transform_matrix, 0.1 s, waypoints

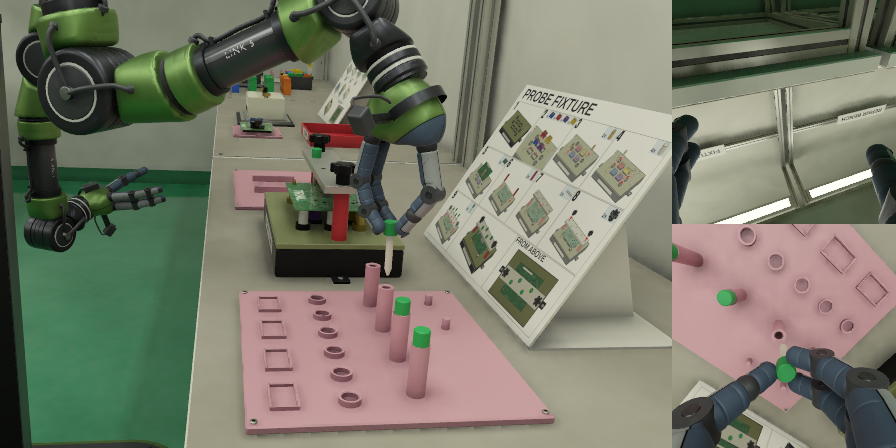R 496 -435 128, -2 2 -100, -71 71 3, 6, tips 0 -13 145, 12 10 147, -12 10 146. L 148 364 -28, 91 27 31, -32 94 14, 126, tips 0 75 145, 12 -74 147, -12 -74 147. Base. Camera 312 -1118 325, 17 95 -28, 99 -16 6
right matrix: -0.706 -0.708 -0.016 0.496 -0.708 0.706 0.020 -0.435 -0.003 0.025 -1.000 0.128; gripper: 0.006; thumb: 0.000 -0.013 0.145; index: 0.012 0.010 0.147; middle: -0.012 0.010 0.146
left matrix: 0.249 -0.325 0.912 0.148 0.223 0.936 0.272 0.364 -0.942 0.136 0.306 -0.028; gripper: 0.126; thumb: 0.000 0.075 0.145; index: 0.012 -0.074 0.147; middle: -0.012 -0.074 0.147
base: 0.000 0.000 0.000

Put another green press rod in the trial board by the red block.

right matrix: -0.706 -0.708 -0.016 0.493 -0.708 0.706 0.021 -0.313 -0.004 0.026 -1.000 0.204; gripper: 0.000; thumb: 0.000 -0.009 0.144; index: 0.012 0.005 0.146; middle: -0.012 0.006 0.146
left matrix: 0.249 -0.325 0.912 0.148 0.223 0.936 0.272 0.365 -0.942 0.135 0.306 -0.028
base: 0.000 0.000 -0.001
